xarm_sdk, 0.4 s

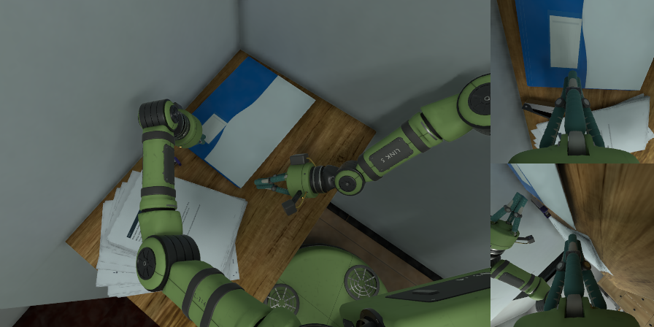R 417 185 795, 29 80 -52, -17 -49 -85, 2. L 571 313 801, 17 -26 -95, -35 -92 19, 2. Camera 190 265 1589, 34 -6 -94, -22 -98 -1
right.set_servo_cartesian([417.1, 185.3, 795.2, -121.3, -0.2, -19.6])
right.set_gripper_position(15)
left.set_servo_cartesian([571.0, 313.2, 800.7, 168.5, -14.3, -17.9])
left.set_gripper_position(15)

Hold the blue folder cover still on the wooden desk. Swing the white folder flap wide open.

right.set_servo_cartesian([416.7, 190.0, 786.4, -120.1, 0.0, -19.7])
right.set_gripper_position(3)
left.set_servo_cartesian([576.3, 311.8, 792.5, 171.3, -14.8, -20.9])
left.set_gripper_position(1)
